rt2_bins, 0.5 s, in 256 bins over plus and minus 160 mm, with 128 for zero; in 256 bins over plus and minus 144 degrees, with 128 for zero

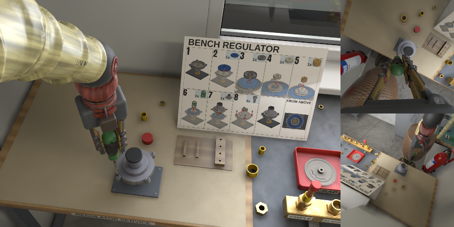R 404 -12 255, 6 3 -100, 46 -89 0, 30. Camera -37 -179 950, 61 4 -79, 7 -100 1

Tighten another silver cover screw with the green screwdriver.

0 128 128 132 128 128 154 214
